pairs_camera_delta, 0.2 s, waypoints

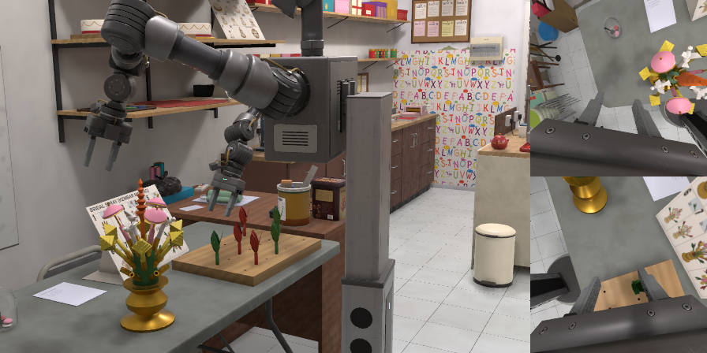R -157 116 2134, -32 94 -9, -78 -21 59, 66. L -437 -33 1637, -31 94 12, 80 19 56, 51. Base. Camera 769, -2 -98 -19

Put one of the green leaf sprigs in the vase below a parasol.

R: position x=-12 y=+11 z=+48 rotation rx=+3.5 ry=-1.9 rz=-7.6 | L: position x=+0 y=+0 z=+0 | base forward=+0 left=+0 turn_left=+0.0
